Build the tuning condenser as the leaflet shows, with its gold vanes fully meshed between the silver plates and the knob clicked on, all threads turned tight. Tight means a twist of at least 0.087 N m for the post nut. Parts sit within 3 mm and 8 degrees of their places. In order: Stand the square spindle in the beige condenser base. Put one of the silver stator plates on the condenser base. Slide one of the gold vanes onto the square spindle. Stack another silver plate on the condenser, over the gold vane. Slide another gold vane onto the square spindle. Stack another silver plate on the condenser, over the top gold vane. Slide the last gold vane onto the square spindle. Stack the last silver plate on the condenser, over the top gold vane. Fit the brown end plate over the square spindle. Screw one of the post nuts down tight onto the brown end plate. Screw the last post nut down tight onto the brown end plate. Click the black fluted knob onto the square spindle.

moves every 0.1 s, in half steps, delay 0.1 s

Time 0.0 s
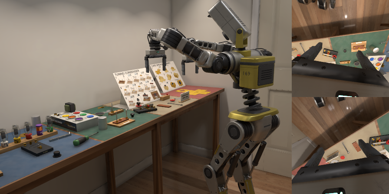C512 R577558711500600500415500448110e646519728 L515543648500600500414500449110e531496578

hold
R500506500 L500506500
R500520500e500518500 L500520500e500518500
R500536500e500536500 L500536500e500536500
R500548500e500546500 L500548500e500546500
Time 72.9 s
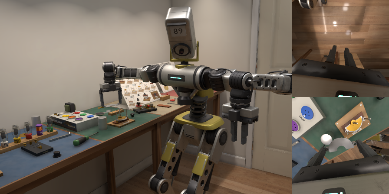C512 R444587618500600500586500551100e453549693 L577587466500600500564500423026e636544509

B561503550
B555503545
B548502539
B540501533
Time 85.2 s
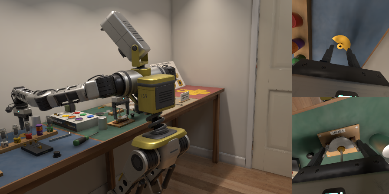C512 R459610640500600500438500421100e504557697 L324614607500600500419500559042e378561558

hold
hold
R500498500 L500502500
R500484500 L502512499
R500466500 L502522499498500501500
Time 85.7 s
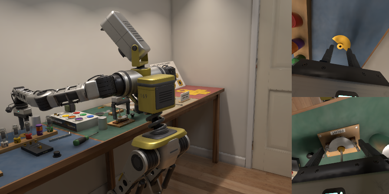C512 R459610640500600500438500421110e504557697 L324614607500600500419500559042e378561558

R500440500 L499526498
R499420503 L499524498
R492422517 L499518498
R484438536 L500510500
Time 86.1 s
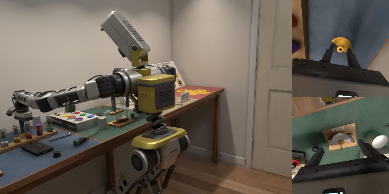C512 R459596640499600500438500421110e503550697 L325619607500600500419500559042e378563559

R471466562 L501504502
R461488582 L501502502500500500470
R454500601 L500500500
R450502611
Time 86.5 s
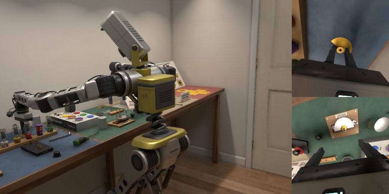C512 R452589655500600499438499421110e507546699 L325620607500600500419500559020e378564559

R447502615e508496503
R447500615502498499500e497492499
R447500615e487492495
R445502615 L500498500
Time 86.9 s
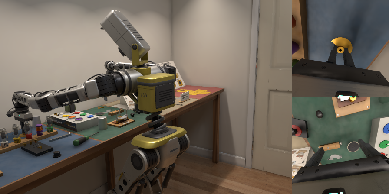C512 R441589679501600499439500421110e509546700 L325620607500600500419500559020e378563559

R445504615 L500480500
R446512613 L500462500
R452538601 L500454500
R458566585 L500456500
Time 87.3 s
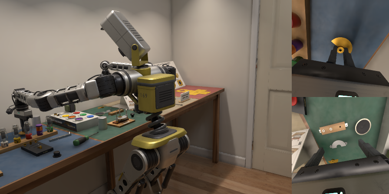C512 R429591704500600499439500421110e502545697 L325615607499600500419500559020e378562558

R470590555 L500472500
R484596527
R493578510
R496550502
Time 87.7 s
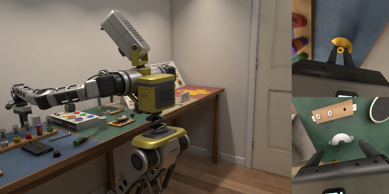C512 R424609714500600500439500421110e493552692 L325610607500600500419500559020e378560558

R500524500
R499508498500500500500
hold
hold
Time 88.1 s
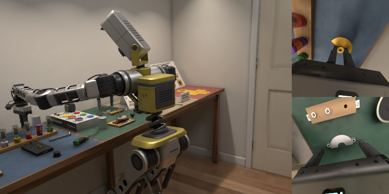C512 R424614714500600500439500421110e493555692 L325610607500600500419500559020e378560558

R499510498 L500484500
R501520497 L501462502
R501526497 L507430506502496499500
R499524498 L520408510501490497500e495462498
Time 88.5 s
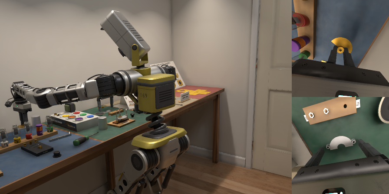C512 R424617714500600500439500421110e493556691 L325605607500600500419500559020e377558558

R499518498 L547410525499478498500e496466495
R500510500 L571430540498466501500
L590460551498458501500
R500502500500500500482 L598484556500452500500e501500497
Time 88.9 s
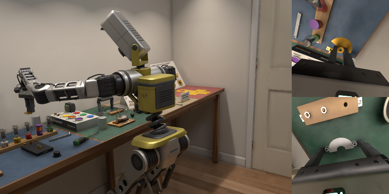C512 R424620713500600500439500421110e492558691 L336588614499600500409499542020e376553557

R500500500 L601498557501450497500e499488503
L602500554501450497500e500484509
L605500551499450498500e501488517
L608500547500450500500e502492523
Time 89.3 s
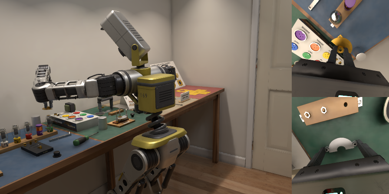C512 R424620713500600500439500421100e492558691 L358587625500600500400500507020e376551558

L609502545500450500500e503488525
R500496500 L609500540499450498500e505492535
R500480500 L609500536501450497500e507496539
R500462500 L612500532502448499500e507482539
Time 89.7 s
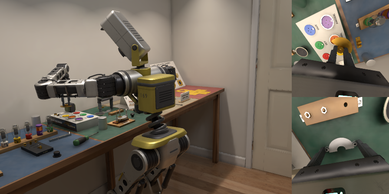C512 R424620713500600500439500421100e492558691 L381587634500600500404500471020e377549564

R500454500 L612500528500448500500e508482542
R500458500 L612498523500448500500e512492550
R500472500 L612500519499450498500e515498552
L614500514500450500500e521494556
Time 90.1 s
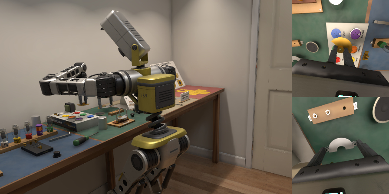C512 R424611713500600500439500421100e493554692 L405587640500600500422500438020e379547573

L615500511500450500500
L616498508500450500500
L614498505499450498500
L613500501499450498500
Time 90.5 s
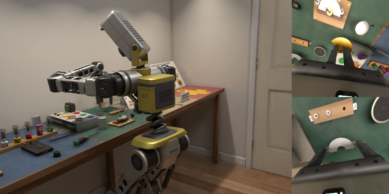C512 R424610713500600500439500421100e493553692 L430587642500600500449500414020e385545586

L606500502502454499500
L595502500502458499500
L569514501500468500500
L544528500500480500500
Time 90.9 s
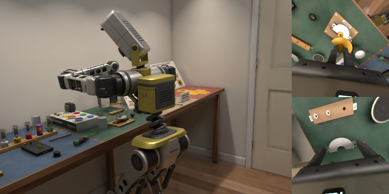C512 R424610713500600500439500421100e493553692 L452587642500600500479500402020e394544599

L521532502
L506526499
L500514500
hold
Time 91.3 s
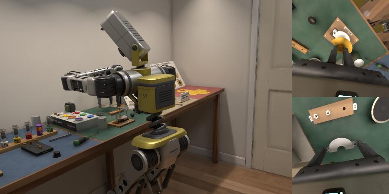C512 R424610713500600500439500421100e493553692 L456593642500600500485500401020e397547602

hold
hold
L498510501500498500500
L498518501
L498518501
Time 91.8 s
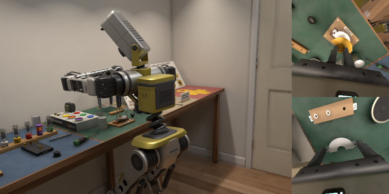C512 R424610713500600500439500421100e493553692 L456595642500600500486500401020e397548602

L500512500
L500506500
hold
hold
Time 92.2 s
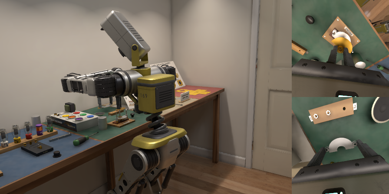C512 R424610713500600500439500421100e493553692 L456597643500600500486500401020e396549602

L500514500
L500528500
L500534500
L500530500
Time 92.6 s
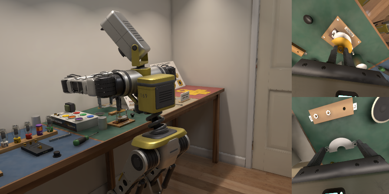C512 R424610713500600500439500421100e493553692 L456601643500600500486500401020e396551602

L500524500
L502518499
L500510500
hold
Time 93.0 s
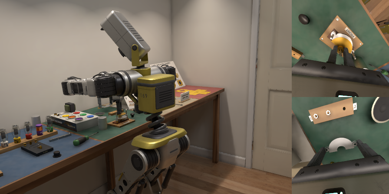C512 R424610713500600500439500421100e493553692 L456606643500600500486500401020e396554602

hold
hold
L500510500
L500520500
L500518500
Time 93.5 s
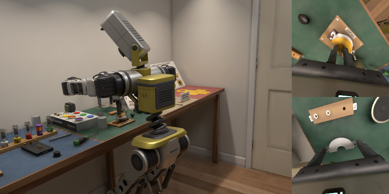C512 R424610713500600500439500421100e493553692 L456607643500600500486500401020e396555602

L500510500
hold
L500502500
hold
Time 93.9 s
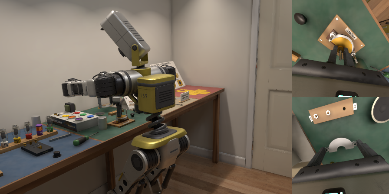C512 R424610713500600500439500421100e493553692 L456609642500600500486500401020e396556601

hold
L500500500498500501514
hold
hold
hold
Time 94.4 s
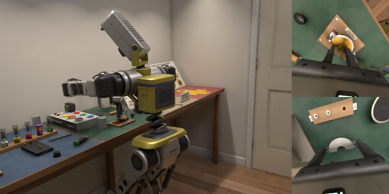C512 R424610713500600500439500421100e493553692 L456610643500600499486499401034e397556602

L500498500
L500486500
R500496500 L500468500e499474503
R500482500 L501440502
R501460497501500502500 L497420499
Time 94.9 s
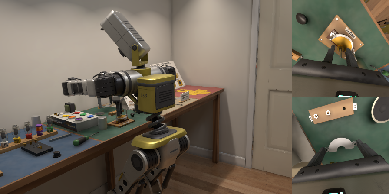C512 R424610713500600500439500421100e493553692 L456606642500600499486499401034e397554602

R508428483 L486424489
R518404463 L469438477
R534416429 L448464458
R548446399497500497500 L428484445
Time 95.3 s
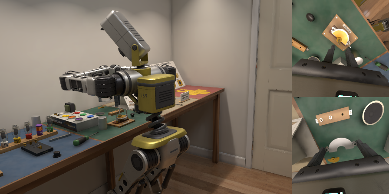C512 R426596710499600501439500421100e497547695 L453591640500600500486500401034e394546600

R556476382 L413496435
R557492375497502497500 L406496429
R560502371 L403496424
R560504371497500497500 L403496424
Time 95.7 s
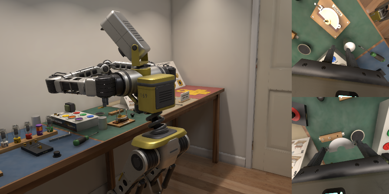C512 R437588686500600500439500421100e507545699 L435589627500600500486500401034e382546580

R560502373497500497500 L401496424
R559502374496500495500 L402496426
R555502380e477498493 L408496430
R549506392e468496488 L418496437
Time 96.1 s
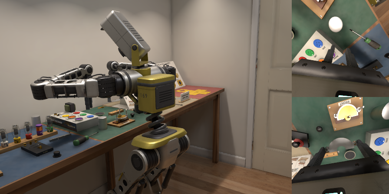C512 R450589659502600499439500421100e508546699 L414588610500600500486500401034e376548551

R537522417e472504491 L441498452500500500500
R525538444 L462500471
R512538473 L482500489
R504530489
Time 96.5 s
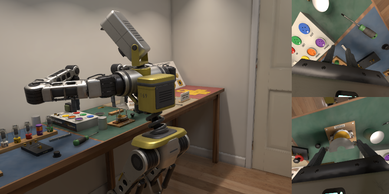C512 R458593641503600498439500421100e503547697 L401587600500600500485500401034e378548533

R501518497
hold
hold
hold
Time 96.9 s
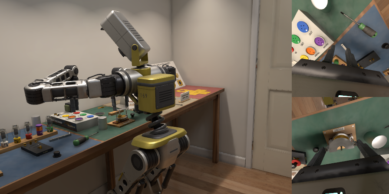C512 R459597640503600497439500421100e503550697 L400587599500600500485500401034e378548533

R500506500499502498500
R500510500
R499512498
R499512498
hold
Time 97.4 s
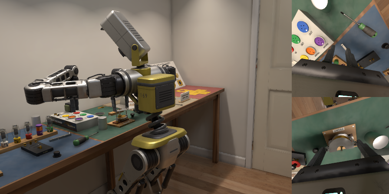C512 R459599640504600497438500422100e503551697 L400587600500600500486500401034e378548533

L500500500
hold
hold
R499504503
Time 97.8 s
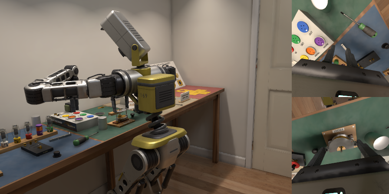C512 R459600640504600497438500422100e503551697 L400587599500600500486500401034e378548533

R497510503
R497514503
R496516502
hold
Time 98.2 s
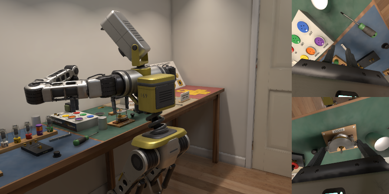C512 R459601640504600497438500421100e503552697 L400587599500600500486500401034e378548533

hold
hold
R498520501503500503500
R500536500505500506500
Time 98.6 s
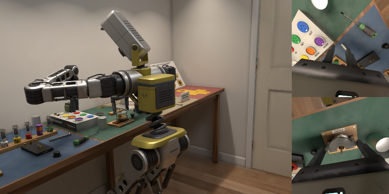C512 R459603640504600497438500421100e503553697 L400587599500600500486500401034e378548533

R500530500
R500514500502500504500
hold
R500502500
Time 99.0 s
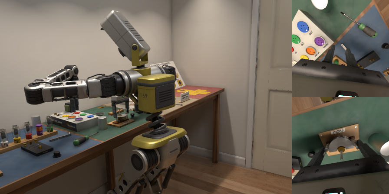C512 R459608640501600499438500421100e503556697 L400587599500600500486500401034e378548533

hold
hold
R500500500500500500510
hold
hold
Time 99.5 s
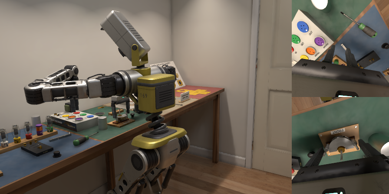C512 R459608640501600500438500421110e503556697 L400587599500600500486500401034e378548533

hold
R500490500
R500472500
R500444500
R500416500
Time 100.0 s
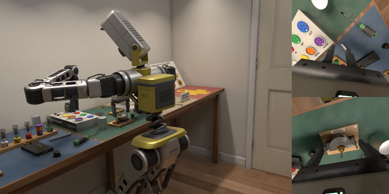C512 R459606640500600500438500421110e503554697 L400587599500600500486500401034e378548533

R500412500
R500432500
R500460500
R500484500
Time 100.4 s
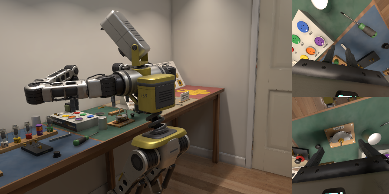C512 R459589640500600500438500421110e502545697 L400587599500600500486500401034e378548533

hold
hold
B499500501
B492500510
B480500528
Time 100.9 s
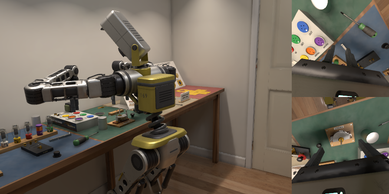C512 R459587640500600500438500421110e502544697 L400587599500600500486500401034e378548532

R500498496 B468499545
L502498495500498500500 B461498554
B462498553
B469499542
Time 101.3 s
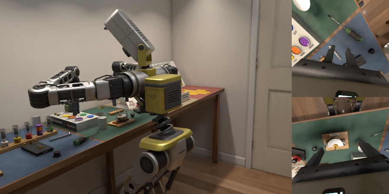C512 R461587626501600500448500415110e497544688 L407587580500600500498500400034e393548511

B482499525
B495499503
R498502505 B502500481
B502500461
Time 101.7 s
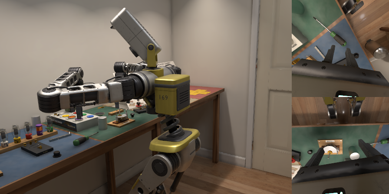C512 R464587617500600500455500411110e495544681 L415587566500600500506500400034e406548496

L501500502500502500500 B501500447
B500500440
R501500502 B499500441
B499500449
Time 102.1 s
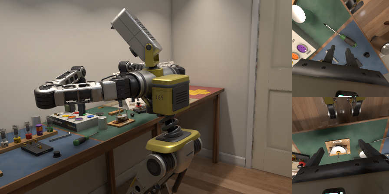C512 R471587625500600500443500418110e511544684 L415587581500600500491500400034e396548513

B500500463
R499500498 B500500482
B495500490
L499500498 B483500483
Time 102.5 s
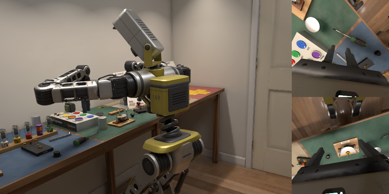C512 R478587629500600500433500425110e525544683 L417587593500600500480500402034e391548527

B469501468
B457502453
L502498499 B448503441
R502500499 B442503433
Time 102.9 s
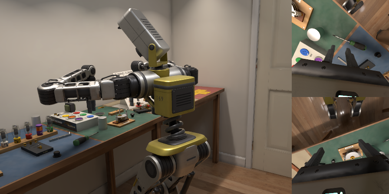C512 R491587623501600500427500431110e541544673 L427587592500600500471500404034e395548529

L503498501 B438504430
B438504430
B442504434
B449503442
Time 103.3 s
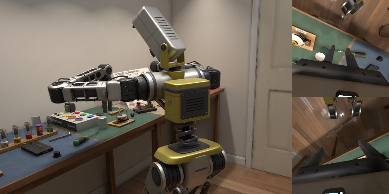C512 R518587605500600500415500448110e578544644 L449587588500600500452500412034e405548533

L498502501 B458502452
B470501465
L498502501 B483501480
L496502502 B497500492
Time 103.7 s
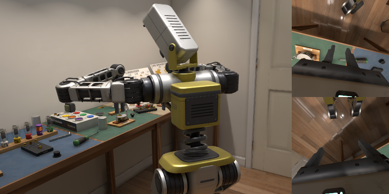C512 R535587589500600500408500461110e599544619 L464587582500600500440500420034e412548535

R497500503 B510500492
B521500483
B531499471
B540498460
